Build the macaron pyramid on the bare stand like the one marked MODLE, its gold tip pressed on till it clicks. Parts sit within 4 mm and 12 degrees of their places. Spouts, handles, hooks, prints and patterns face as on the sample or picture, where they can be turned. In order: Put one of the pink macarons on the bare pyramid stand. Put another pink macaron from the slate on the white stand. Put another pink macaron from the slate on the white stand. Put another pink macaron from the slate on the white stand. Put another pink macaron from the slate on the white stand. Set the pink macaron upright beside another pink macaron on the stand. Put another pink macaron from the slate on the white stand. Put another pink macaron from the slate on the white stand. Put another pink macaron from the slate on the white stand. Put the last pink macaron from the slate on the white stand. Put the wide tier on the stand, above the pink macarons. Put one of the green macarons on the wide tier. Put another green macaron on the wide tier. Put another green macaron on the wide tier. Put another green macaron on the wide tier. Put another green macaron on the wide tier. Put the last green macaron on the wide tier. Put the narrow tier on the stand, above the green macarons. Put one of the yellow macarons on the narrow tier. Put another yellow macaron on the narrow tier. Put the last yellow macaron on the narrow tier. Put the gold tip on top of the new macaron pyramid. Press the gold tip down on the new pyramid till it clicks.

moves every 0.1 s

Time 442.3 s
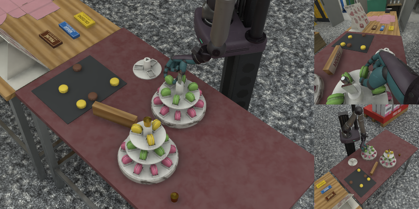C549 R511832568457577453427500568023t515521624i515572625m507545563r490543556l478542551e561707584

R500510501
hold
hold
hold
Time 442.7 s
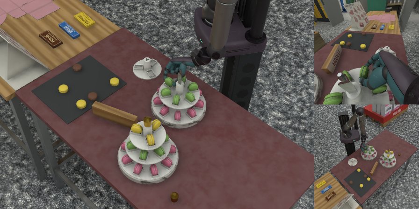C549 R511834568457577453427500568023t515521624i515572625m507545563r490543556l478542551e561710581

hold
Rt500509498i501491498
R500499501t500503500i500497500
R500498501t500499500i500501500
R500496502t500497500i500503500
R500489505500501500500t500495500i500505500
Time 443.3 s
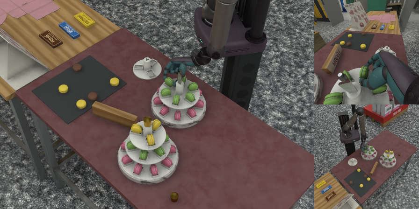C549 R511834568457577453427500568026t515519624i515574625m507545563r490543556l478542551e561709581

R497481508500502500500t500495500i500505500m500499505r500498504l501498502
R487472513500507500500t500497500i500503500m500498507r500499503l500499503
R474467519501512499500m500498507r500498507l500498506
R461468529502517498500m500500506r500500504
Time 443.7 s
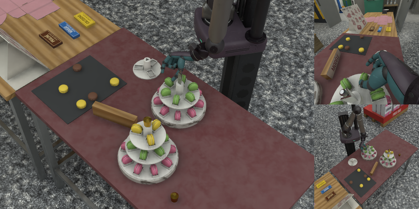C549 R508827571454577456431500573031t515515624i515579625m507543569r490541560l478540555e560703590

R453472538502521497500m500500505r500500504l500500503
R452480548502524497500r500500502l501500502
R455488555502526497500r500500502
R462498560502526496500
